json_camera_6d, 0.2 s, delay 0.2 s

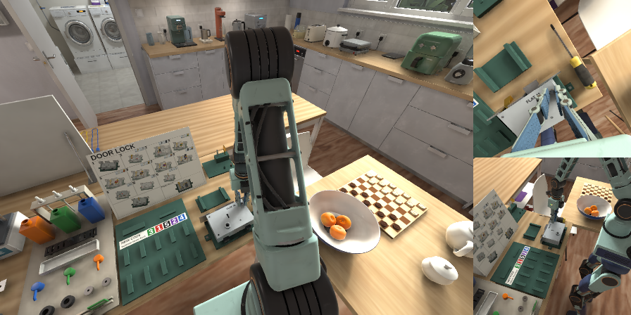R 24 187 808, 0 72 69, 99 -12 12, 16. Base. Camera 771, 0 -73 -69
{"arm": {"position": [0.024, 0.187, 0.808], "rotation": [-0.171, -0.680, 0.713, 0.985, -0.118, 0.124], "gripper": 0.016}, "base": [0.000, 0.000, 0.000]}

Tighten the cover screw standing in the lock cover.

{"arm": {"position": [0.023, 0.187, 0.808], "rotation": [-0.873, -0.338, 0.352, 0.488, -0.602, 0.632], "gripper": 0.016}, "base": [0.000, 0.000, 0.000]}
